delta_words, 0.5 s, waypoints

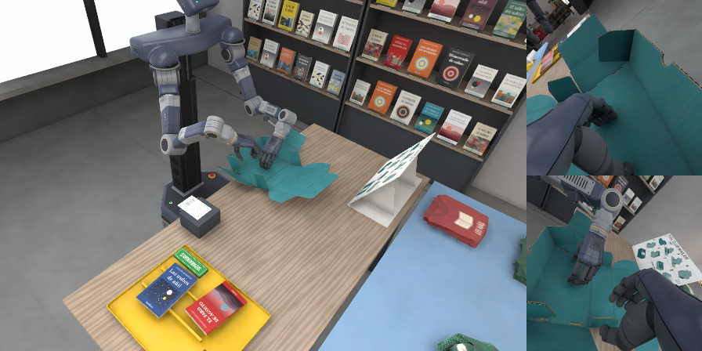R -5 920 1166, 17 98 3, 87 -17 47, 36, tips 15 22 124, 21 72 126, 4 72 125, -12 73 122, -28 75 109. L 99 1071 1323, 0 100 -1, 60 0 80, 69, tips 15 -4 125, 21 -88 126, 4 -90 125, -12 -92 122, -28 -93 108. Base. Camera 1088, 5 66 75, 100 -7 0

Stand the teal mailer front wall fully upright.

R right 38 down 46 near 6 tipnear 2 ccw 9 tipleft 10 open 1t500500500i500500500m500500500l500500500 L down 10 away 2 tipaway 1 open 2t500500500i500498500m500500501r500500500l500499500 B500500500
